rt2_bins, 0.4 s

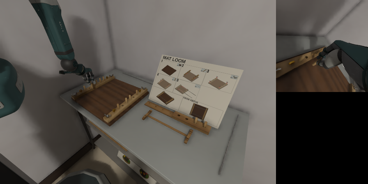R 456 294 107, 12 8 -99, 81 57 14, 2, tips 15 37 124, 24 54 126, 6 54 125. Base. Camera 194 -486 526, 55 61 -57, 73 -69 -4

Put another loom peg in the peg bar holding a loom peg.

0 125 147 125 129 130 137 255 128 128 128 128 128 128 128 128 128 128 128 128
